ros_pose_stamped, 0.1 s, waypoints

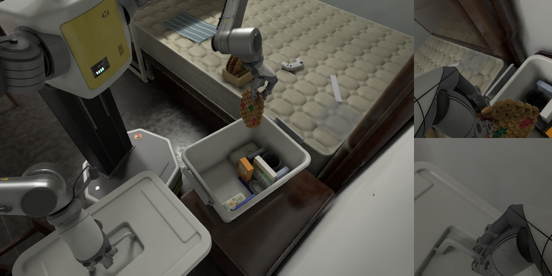R 413 -457 350, 0 0 -100, 89 -45 0, 3, tips 17 40 134, 26 58 136, 7 59 135, -11 47 60. L 598 173 393, -14 -10 -99, -73 -66 17, 3, tips 17 -39 134, 26 -59 135, 7 -59 135, -11 -47 60. Base. Camera 689 -494 993, -24 56 -79, 91 41 1
right_pose: {position: {x: 0.4130, y: -0.4568, z: 0.3498}, orientation: {x: 0.853, y: 0.523, z: 0.000, w: 0.001}}
right_gripper: {position: 0.0031}
right_thumb: {thumb_x: 0.0167, thumb_y: 0.0395, thumb_z: 0.1342}
right_index: {index_x: 0.0258, index_y: 0.0581, index_z: 0.1355}
right_middle: {middle_x: 0.0071, middle_y: 0.0594, middle_z: 0.1349}
right_ring: {ring_x: -0.0107, ring_y: 0.0469, ring_z: 0.0603}
left_pose: {position: {x: 0.5980, y: 0.1727, z: 0.3926}, orientation: {x: 0.911, y: -0.403, z: -0.041, w: 0.075}}
left_gripper: {position: 0.0034}
left_thumb: {thumb_x: 0.0167, thumb_y: -0.0393, thumb_z: 0.1337}
left_index: {index_x: 0.0258, index_y: -0.0589, index_z: 0.1354}
left_middle: {middle_x: 0.0068, middle_y: -0.0590, middle_z: 0.1354}
left_ring: {ring_x: -0.0112, ring_y: -0.0470, ring_z: 0.0602}
base: {forward: 0.0000, left: 0.0000, turn_left: 0.000}

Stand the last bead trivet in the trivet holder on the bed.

right_pose: {position: {x: 0.4127, y: -0.4571, z: 0.3504}, orientation: {x: 0.849, y: 0.529, z: -0.001, w: 0.002}}
right_gripper: {position: 0.0007}
right_thumb: {thumb_x: 0.0117, thumb_y: 0.0586, thumb_z: 0.1272}
right_index: {index_x: 0.0235, index_y: 0.0468, index_z: 0.1314}
right_middle: {middle_x: 0.0062, middle_y: 0.0527, middle_z: 0.1317}
right_ring: {ring_x: -0.0107, ring_y: 0.0470, ring_z: 0.0603}
left_pose: {position: {x: 0.6050, y: 0.2055, z: 0.3902}, orientation: {x: 0.929, y: -0.364, z: -0.033, w: 0.062}}
left_gripper: {position: 0.0000}
left_thumb: {thumb_x: 0.0172, thumb_y: -0.0560, thumb_z: 0.1280}
left_index: {index_x: 0.0240, index_y: -0.0517, index_z: 0.1323}
left_middle: {middle_x: 0.0064, middle_y: -0.0508, middle_z: 0.1313}
left_ring: {ring_x: -0.0112, ring_y: -0.0465, ring_z: 0.0605}
base: {forward: 0.0000, left: -0.0001, turn_left: -0.001}
